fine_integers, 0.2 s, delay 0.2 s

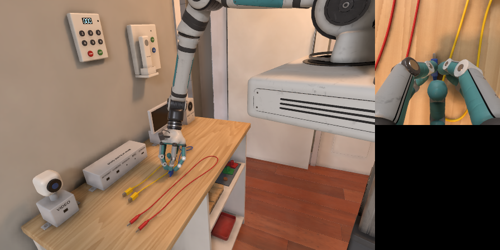R 538 140 33, -18 44 -88, 81 -45 -39, 21, tips 0 -13 147, 11 -2 146, 14 16 149, 13 -17 94, -20 -8 148. Base. Camera -38 570 512, 67 -63 -39, -71 -70 -9
53834,13967,3255,-23229,-12749,-780,2110,0,-1297,14660,1137,-170,14610,1409,1606,14861,1252,-1724,9354,-2001,-821,14830,0,0,0

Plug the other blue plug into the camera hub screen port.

54179,14014,3577,-24321,-13633,-558,2359,0,-1328,14678,1298,-439,14681,1409,1906,14661,1256,-1729,9327,-2274,-785,14710,-5,-10,-5
